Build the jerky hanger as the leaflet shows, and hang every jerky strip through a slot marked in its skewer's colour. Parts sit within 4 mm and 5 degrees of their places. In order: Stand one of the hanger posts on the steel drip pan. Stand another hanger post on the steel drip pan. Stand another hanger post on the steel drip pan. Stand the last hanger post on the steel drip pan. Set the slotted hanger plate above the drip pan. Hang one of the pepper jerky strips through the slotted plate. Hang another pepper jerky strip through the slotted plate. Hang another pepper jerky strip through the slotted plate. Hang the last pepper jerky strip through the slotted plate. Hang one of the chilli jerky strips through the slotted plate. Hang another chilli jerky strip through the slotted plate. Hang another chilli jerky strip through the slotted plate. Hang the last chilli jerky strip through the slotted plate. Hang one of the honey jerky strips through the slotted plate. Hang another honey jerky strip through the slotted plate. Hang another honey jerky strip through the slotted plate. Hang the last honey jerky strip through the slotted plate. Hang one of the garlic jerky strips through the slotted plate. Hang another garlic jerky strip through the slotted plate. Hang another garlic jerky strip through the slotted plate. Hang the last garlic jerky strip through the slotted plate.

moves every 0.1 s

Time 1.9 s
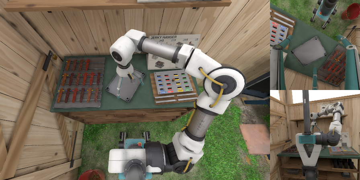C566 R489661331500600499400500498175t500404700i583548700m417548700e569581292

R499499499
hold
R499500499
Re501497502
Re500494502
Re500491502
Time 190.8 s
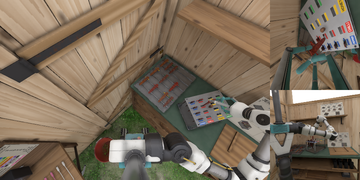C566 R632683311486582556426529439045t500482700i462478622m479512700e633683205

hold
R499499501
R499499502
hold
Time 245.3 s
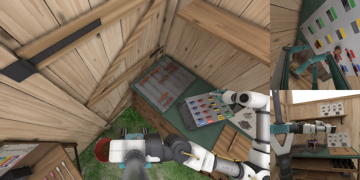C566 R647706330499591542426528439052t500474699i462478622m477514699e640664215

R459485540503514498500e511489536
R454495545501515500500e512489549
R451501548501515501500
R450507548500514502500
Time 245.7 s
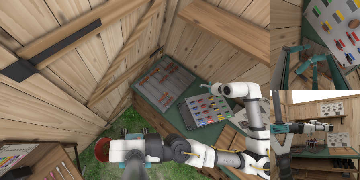C566 R633702346509589544417531454052t500474699i462478622m477514699e644660230

R450512548500514502500
R450515547500513503500
R451518547501513502500
R451519546501513502500
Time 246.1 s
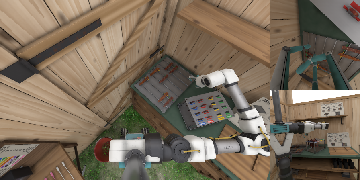C566 R617707362514590542410529468052t500474699i462478622m477514699e645654252

R451520546501513502500
R451520546500513502500
R452520546500513502500
R452520546500513502500
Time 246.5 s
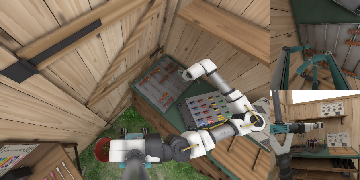C566 R601715377518590539405527482052t500474699i462478622m477514699e640650276

R452520545501513502500e469497566
R452520545501513502500e465498564
R451521545501512502500e460499561
R452520546501512502500
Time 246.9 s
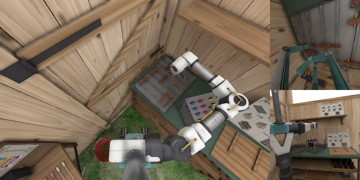C566 R586722392522591536403525497052t500474699i462478622m477514699e628648299

R452520546501512502500
R453520546501513502500
R453522545500513502500
R457525543500513502500
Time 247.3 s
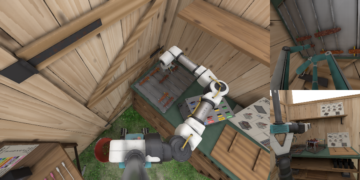C566 R571729407525591532403522511052t500474699i462478622m477514699e611650317

R461528540501512502500
R470532535501511501500
R479534529501510501500
R488534521501508501500
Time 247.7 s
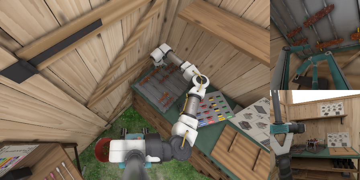C566 R561738419527592529405521523052t500474699i462478622m477514699e593657329

R494529514501506501500
R498520507
R500512503501502500500
R500505501
